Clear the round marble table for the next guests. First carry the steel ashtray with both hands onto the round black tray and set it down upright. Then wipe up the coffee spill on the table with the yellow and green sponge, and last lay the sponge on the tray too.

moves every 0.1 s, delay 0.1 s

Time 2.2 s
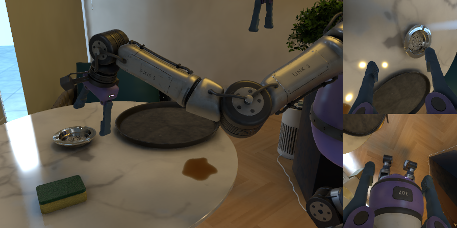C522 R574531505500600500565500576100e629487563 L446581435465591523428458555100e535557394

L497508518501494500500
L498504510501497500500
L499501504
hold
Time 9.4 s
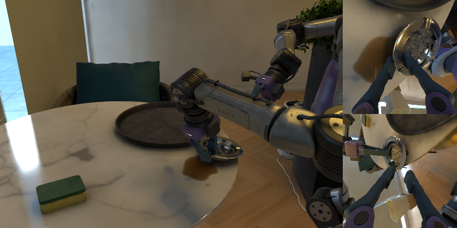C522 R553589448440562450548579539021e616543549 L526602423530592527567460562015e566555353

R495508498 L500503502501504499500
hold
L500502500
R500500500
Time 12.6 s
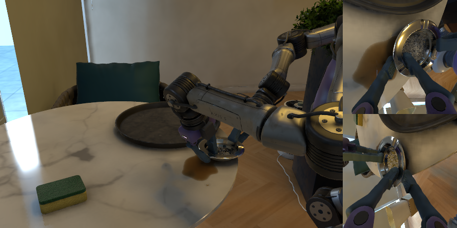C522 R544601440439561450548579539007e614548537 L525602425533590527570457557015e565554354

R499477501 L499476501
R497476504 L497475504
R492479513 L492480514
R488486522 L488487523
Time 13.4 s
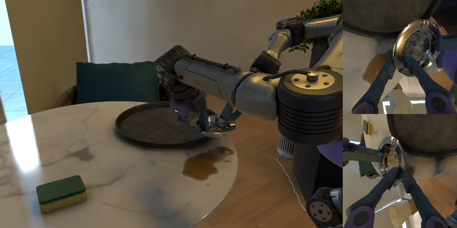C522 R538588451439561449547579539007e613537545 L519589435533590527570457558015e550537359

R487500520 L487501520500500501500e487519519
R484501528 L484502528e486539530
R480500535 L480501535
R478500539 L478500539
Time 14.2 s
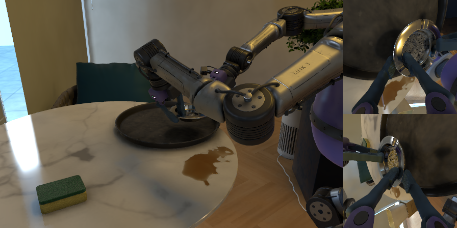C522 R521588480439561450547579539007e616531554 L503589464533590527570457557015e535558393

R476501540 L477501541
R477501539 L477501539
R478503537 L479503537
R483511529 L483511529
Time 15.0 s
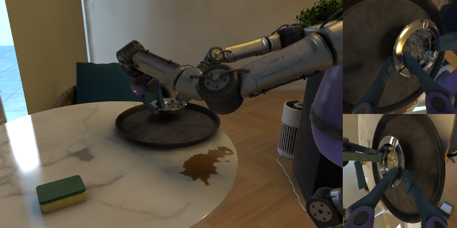C522 R507597505439561449547579539007e617547549 L489598490533590527570457557015e530556422

R500511499 L500512500
R499505499 L500506499
hold
R500501500
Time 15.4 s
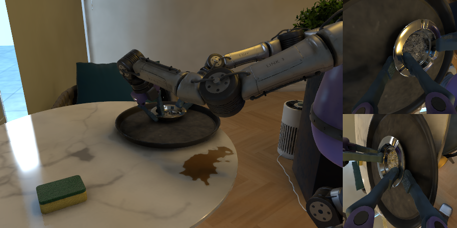C522 R507600505439561449547579539007e618549547 L489601489533590527570457557015e531558422

hold
R500501500500500500514 L500501500499500500515
hold
hold
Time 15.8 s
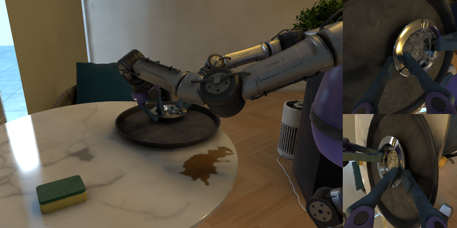C522 R507600505439561449547579539017e618549547 L489602489533590527570457557018e531557422

hold
R501498501 L499498500
R506492506 L496491498
R513485512 L494482495
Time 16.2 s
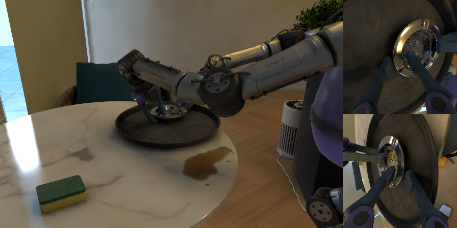C522 R508600505439561449547579539021e618548550 L488601489533591527570458558030e531557422

R518476516 L492473492
R519470515 L490469492
R514472511 L492473493
R508480507 L495482495500500500500
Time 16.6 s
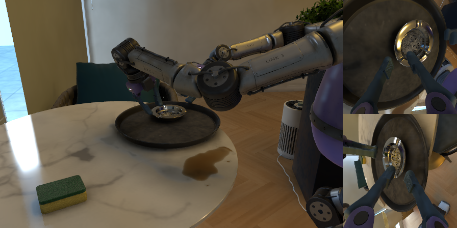C522 R515589511439561450547579539021e624540564 L485589486533591527570458558030e528551422

R503490503 L497492498
R501497500
hold
R500500500
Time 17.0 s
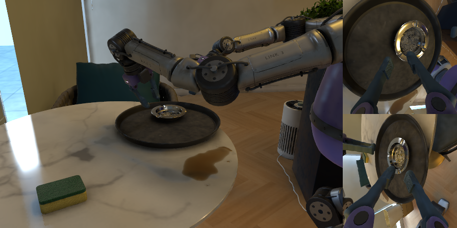C522 R516585513439561450547579539021e625539566 L484586485533591527570458558030e528550422

R500498500 L499499498500499501540
R500492500 L496498488499495502540
R500486500 L490496475497490503540
R500485500 L484493462496484505540
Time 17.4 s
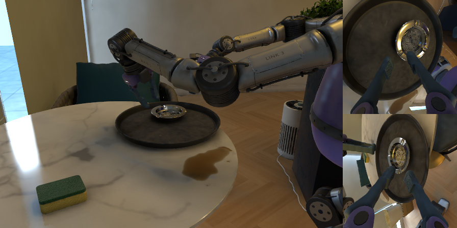C522 R516582513439561450547579539021e625537567 L482585482529592527568460562044e528551417

R500487500 L480492452495479506540e502496457
R500493500 L477492445494477507528
L477492443493476507500
R500500500 L477493443493476507500
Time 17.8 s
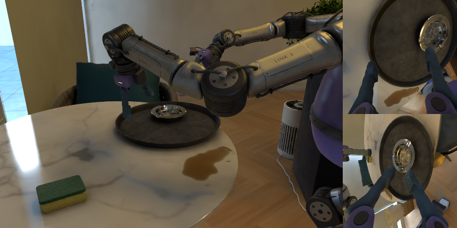C522 R517578513439561450547579539021e625535567 L473582460511596526547472583100e530548398

L476494442493476508500
L476496441493476508500
L476497441493476508500
L476498441493476507500
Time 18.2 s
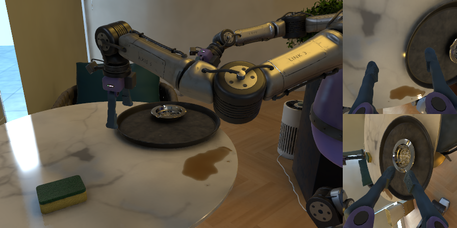C522 R517578513439561450547579539021e625535567 L462579434491598516515485598100e534544383

L477499441493475507500
L477501441493475508500
L477503442493476508500
L478503444493477508500
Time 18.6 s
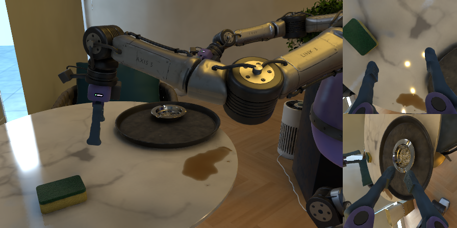C522 R517578513439561450547579539021e625535567 L452579408477597500479495598100e537541376

L481503449493479507500
L486502461495484505500
L490502475497490503500
L495501489498495502500
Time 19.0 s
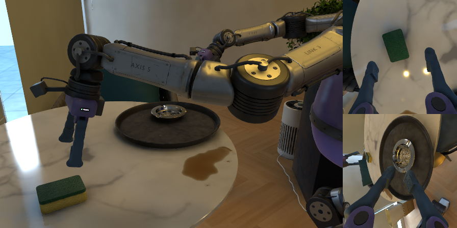C522 R517578513439561450547579539021e625535567 L444581387471594484452499587100e537540375

hold
L500500500
L500500500
R500500500500500500540 L500503500
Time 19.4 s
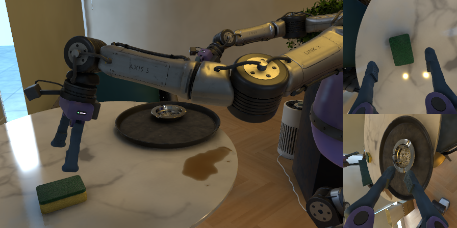C522 R517578513439561450547579539021e625535567 L443581386470594483450500587100e537540375

R500500500500500500540 L498513500e500501501
R500500500500500500540 L495525499
R499500500500500500540 L493536498500501500500
R499500500500500500540 L492542497
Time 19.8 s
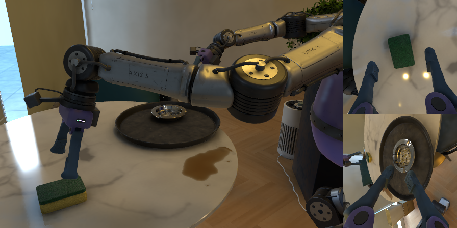C522 R516578513439561450547579539061e625535567 L441591386470594483451500587100e536542378

R500500500500500500539 L494535497
L496523498
L498511499
hold
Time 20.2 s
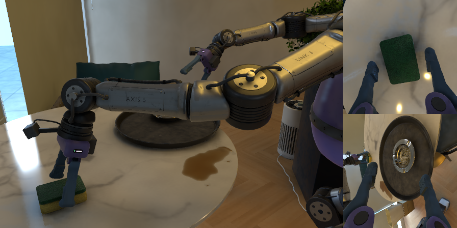C522 R516578513439561450547579539100e625535567 L440602385470594483451500587100e535546382

hold
hold
hold
hold
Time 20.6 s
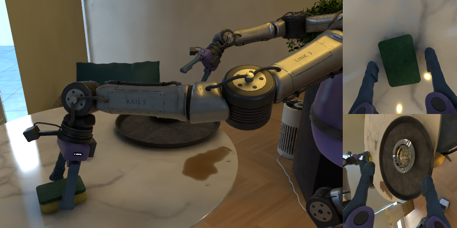C522 R516578513439561450547579539100e625535567 L439602385470594483451500587100e535546382

L500500500500500500460
L500500500500500500460
L500500500500500500460
L500500500500500500460
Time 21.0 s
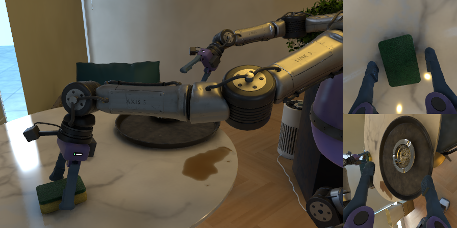C522 R516578513439561450547579539100e625535567 L439602385470594483451500587088e535546382

L500500500500500500464
hold
hold
hold
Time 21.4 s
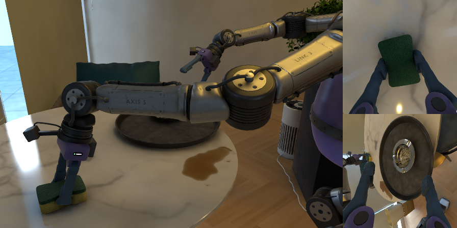C522 R516578513439561450547579539100e625535567 L439602385470594483451500587042e535546382

hold
Le500505503
Le501511506
L500501500e501514509
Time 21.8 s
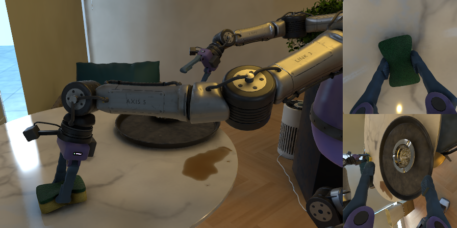C522 R516578513439561450547579539100e625535567 L439602385470594483451500587042e535549383

Le501514510
Le501514511
Le500514513
Le500513514
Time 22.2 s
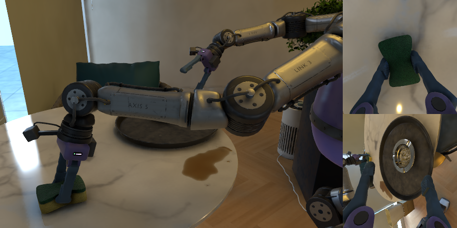C522 R516578513439561450547579539100e625535567 L439602385470594484451500587042e536555388

Le500512515
Le499510515
Le499509516
Le499508518
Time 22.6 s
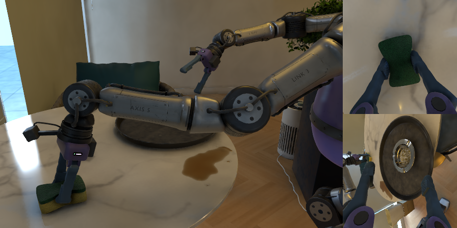C522 R516578513439561450547579539100e625535567 L439602384470594483451500587042e536559394

Le498507519
Le498506519
Le497504519
Le497502519
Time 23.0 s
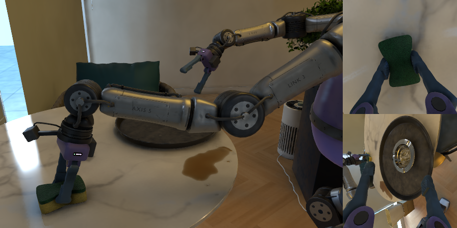C522 R516578513439561450547579539100e625535567 L439602385470594484451500587042e535562403

Le497501519
Le497500520
Le496498520
Le496496519
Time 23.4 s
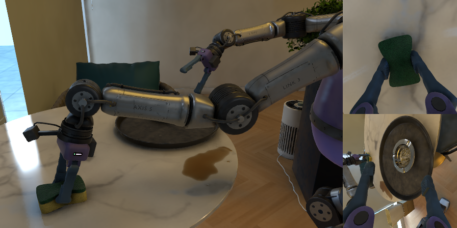C522 R516578513439561450547579539100e625535567 L439602385470594484451500587042e533562411

Le496495518
Le496494518
L500500500e495492518
L500491500e496491513
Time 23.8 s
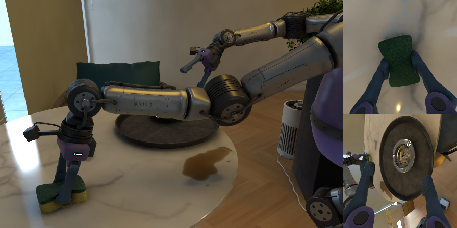C522 R516578513439561450547579539100e625535567 L439602385470594484451500587042e531559419

L500480500e496492507
L502470501500498500500
L505463503500496500500
L515468509500492500500
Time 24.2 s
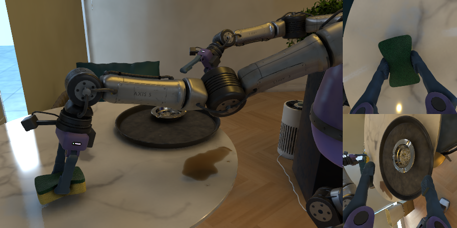C522 R516578513439561450547579539100e625535567 L440592385470594483449500586042e530555423

L527479515500486500500
L538490522499479499500
L547495527500474499500
L551498529500472500500e525519544
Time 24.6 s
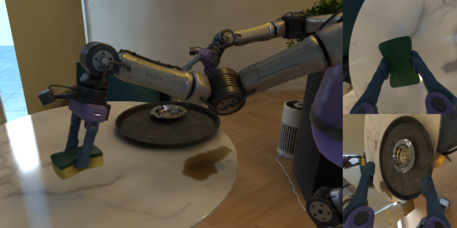C522 R516578513439561450547579539100e625535567 L454583393475594476430500571042e537564437

L552499529500472499500e526513545
L552500530500472499500e526503550
L553501530500471499500e528498551
L553502531500471499500e530500542
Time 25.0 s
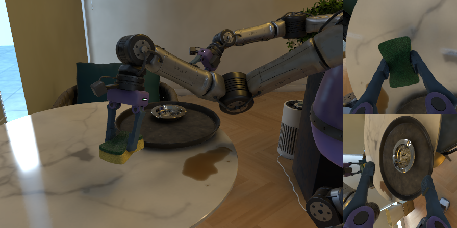C522 R516578513439561450547579539100e625535567 L476583405486594468407499536042e549567459

L553503530500471498500
L553505530500471498500
L552506531499471499500
L552507531499472499500
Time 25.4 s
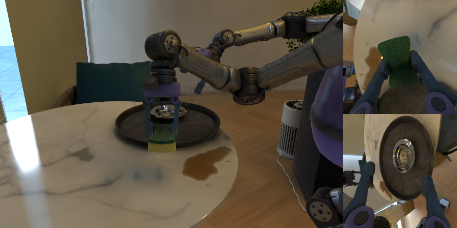C522 R516578513439561450547579539100e625535567 L500584419502594466400499494042e564568472

L551509530500473499500e537505520
L536507521500480499500e526506510
L515503509500491499500
hold
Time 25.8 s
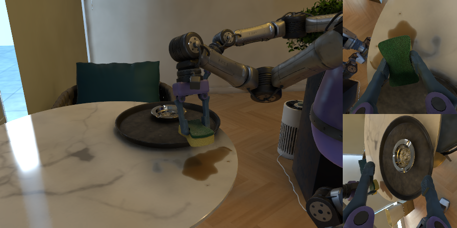C522 R516578513439561450547579539100e625535567 L518586429513594468408499462042e575570478

hold
hold
L494501498500506500500
L487501496500514500500
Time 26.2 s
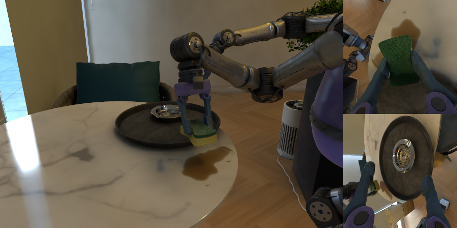C522 R516578513439561450547579539100e625535567 L517586429513594468407500462042e575570477

L479501493500522500500
L473501492500528500500
L470501491500532500500
L470501491500534500500
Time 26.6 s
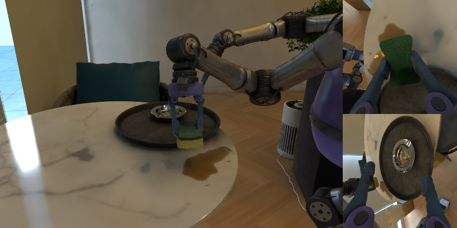C522 R516578513439561450547579539100e625535567 L507587426501594466400500497042e571572473

L472501492500534500500
L476502493500534500500
L482502493500534500500
L488501495501534500500
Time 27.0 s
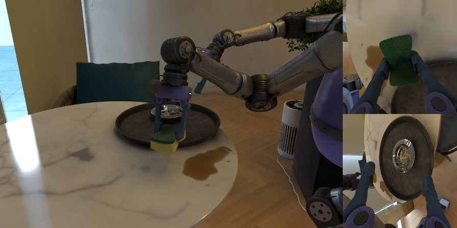C522 R516578513439561450547579539100e625535567 L495588422483594470415501553042e568575468

L493500496501534501500
L496501496500533501500
L498501497500533500500
L500501498500534500500e500513482
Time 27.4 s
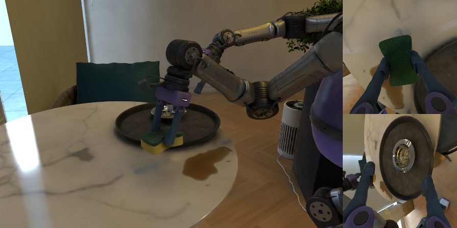C522 R516578513439561450547579539100e625535567 L493588421471594482447500585042e568580463

L502501498500534500500
L504501499500534500500e497503493
L505501499500534500500e495495503
L507501500500534500500e492491507
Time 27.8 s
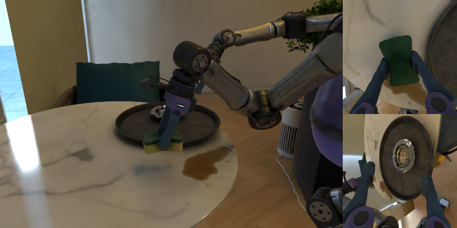C522 R516578513439561450547579539100e625535567 L494588420466594499496500600042e567582459

R500500500 L508501499500533500500e490488508
L509501499500533500500e487484510
L510501499499534500500e483473517
L511501500499534500500e480462522
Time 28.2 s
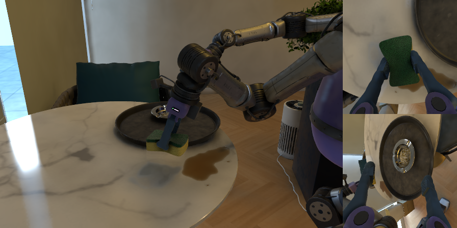C522 R516578513439561450547579539100e625535567 L498589419469594516546500589042e561574464

L511501501499533499500e479459519
L510501500499530499500e481464513
L508500499500523500500e486473508
L506500499500516500500e491483503
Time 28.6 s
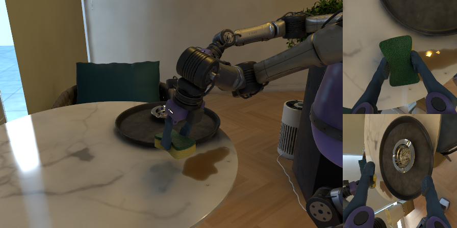C522 R516578513439561450547579539100e625535567 L502589420480594528581500559042e553558470

L503500499499509500500e496493501
hold
L500500500
hold
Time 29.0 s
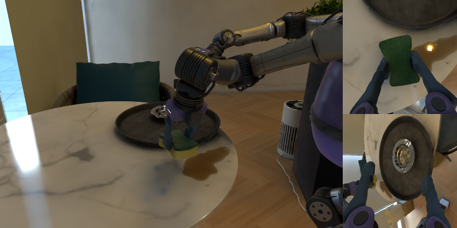C522 R516578513439561450547579539100e625535567 L503589419483594530587501549042e552557470

L502500501
L510501506500502500500e506498507
L520502512500504500500e512494515
L531503518500506500500e518486524
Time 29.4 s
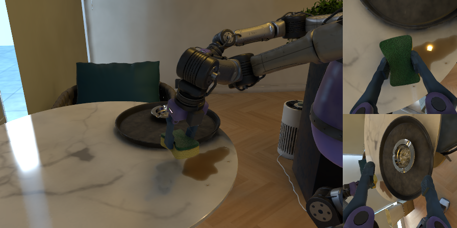C522 R516578513439561450547579539100e625535567 L507590421483594530588501547042e555556474

L538504522500508500500e523478530
L532503518500507499500e519479524
L521502512500505499500e512485515
L515502509500504499500e509488511
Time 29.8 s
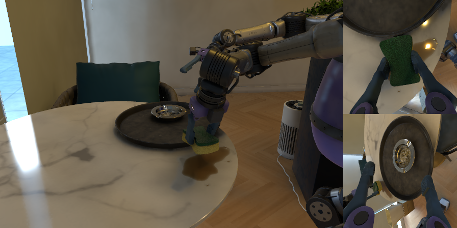C522 R516578513439561450547579539100e625535567 L520591429486594531592501538042e563547484

L515501509500503499500e509488510
L514500507500502500500e503467512
L517502509500503500500e496432512
L526505515500506500500e497410507
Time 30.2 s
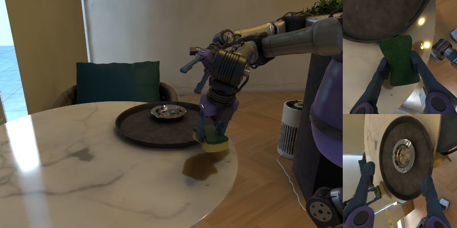C522 R516578513439561450547579539100e625535567 L527592432487594532594501535042e564531489

L534508520499508499500e505417502
L529514517499506499500e507456500
L518522510e503493501
L505522502500501499500e494509498
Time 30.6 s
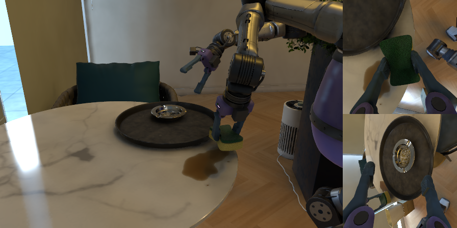C522 R517578513439561450547579539100e625535567 L539597440490594533597501526042e566510490

L495516495e487512494
L486508486e480510489
L479503480e475508484
L474502479e475506483
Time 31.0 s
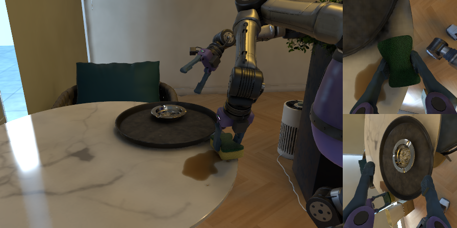C522 R517578513439561450547579539100e625535567 L536602436491594533597500525042e558514485

L472502480e476503482
L471501481e480507485
L471501482e483512486
L472501482e483511484
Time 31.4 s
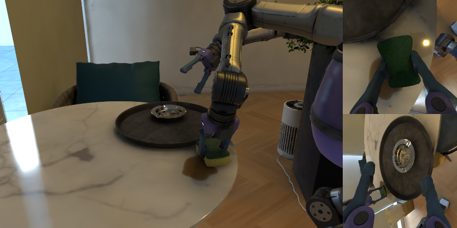C522 R516578513439561450547579539100e625535567 L524603428492594533597500525042e548517478

L472501481
L475501477
L478501474
L481501472
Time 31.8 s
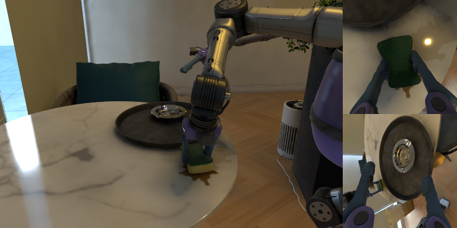C522 R516578513439561450547579539100e625535567 L513603419492594533597500525042e540520469

L486501472
L498501473
L511501474e489504482
L519501479e493503489
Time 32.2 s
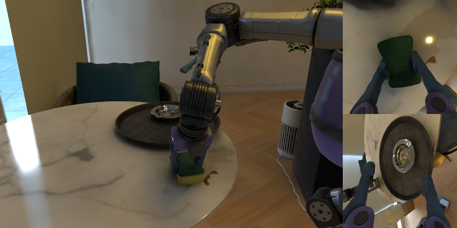C522 R516578513439561450547579539100e625535567 L510603408491594534597500525042e534522461

L522501487e497504495
L523501501e503501505
L524501514e509497515
L524501522
